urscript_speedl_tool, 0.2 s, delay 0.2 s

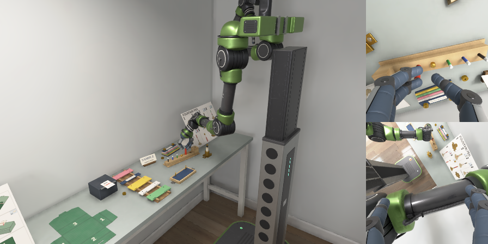R 399 94 1716, -12 99 0, -39 -5 92, 126, tips 0 -75 146, 12 74 147, -12 74 147. L -9 801 1653, -14 97 20, -92 -6 -38, 14, tips 0 16 145, 12 -16 147, -12 -15 146. Base. Camera 1723, -1 35 94, 100 3 0

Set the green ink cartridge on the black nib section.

speedl(in_tool([0.000, 0.000, 0.000, 0.00, 0.00, 0.00]), a=5) # right
rq_move(0) # right
set_thumb([0.000, 0.000, 0.000]) # right
set_index([0.000, 0.000, 0.000]) # right
set_middle([0.000, 0.000, 0.000]) # right
speedl(in_tool([-0.041, 0.063, 0.022, 0.19, -0.42, -1.59]), a=5) # left
rq_move(227) # left
set_thumb([0.000, 0.000, 0.000]) # left
set_index([0.000, 0.000, 0.000]) # left
set_middle([0.000, 0.000, 0.000]) # left
set_base([0.000, 0.000, 0.00])
